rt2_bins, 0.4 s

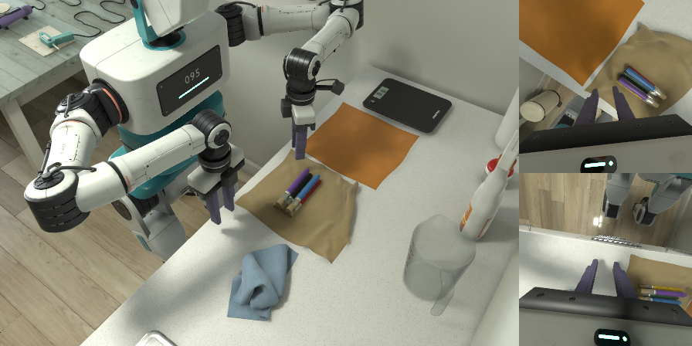R 349 -140 966, 0 0 -100, -4 100 0, 37. L 368 130 973, 0 -1 -100, 73 -68 1, 34. Base. Camera 864 -595 1837, -44 51 -74, 77 64 -3

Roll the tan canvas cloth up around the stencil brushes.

0 121 149 123 128 131 128 182 118 131 120 126 131 80 187 128 128 128
